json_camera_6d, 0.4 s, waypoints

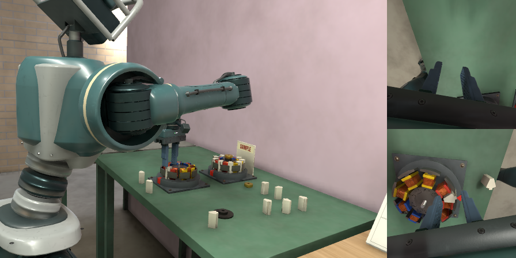R -83 115 1108, -5 99 16, -63 9 -77, 35. L -262 28 1347, -4 99 16, 99 2 17, 35. Base. Camera 1206, 5 -99 -16
{"right": {"position": [-0.083, 0.115, 1.108], "rotation": [0.774, 0.134, -0.619, -0.632, 0.092, -0.770], "gripper": 0.035}, "left": {"position": [-0.262, 0.028, 1.347], "rotation": [-0.163, -0.165, 0.973, 0.986, 0.017, 0.168], "gripper": 0.035}, "base": [0.000, 0.000, 0.000]}

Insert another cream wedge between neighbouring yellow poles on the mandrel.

{"right": {"position": [-0.022, 0.132, 0.981], "rotation": [0.484, 0.162, -0.860, -0.874, 0.033, -0.485], "gripper": 0.035}, "left": {"position": [-0.262, 0.029, 1.347], "rotation": [-0.163, -0.165, 0.973, 0.986, 0.018, 0.168], "gripper": 0.035}, "base": [0.000, 0.000, 0.000]}
